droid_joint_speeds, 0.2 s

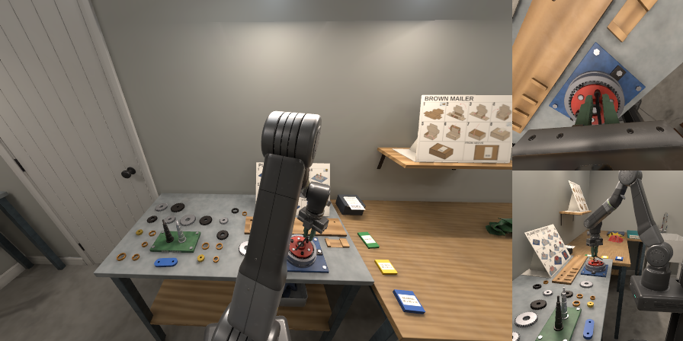R joints 31 36 95 2 52 20, 406 -280 946, -3 4 -100, -79 -61 0, 16. Torso joints 484. Base. Camera -78 -10 1552, 87 -8 -48, -9 -100 0

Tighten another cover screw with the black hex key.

[0.00, -0.07, -0.02, 0.00, 0.09, 0.00, 0.85, 0.000, 0.000, 0.000, 0.00]
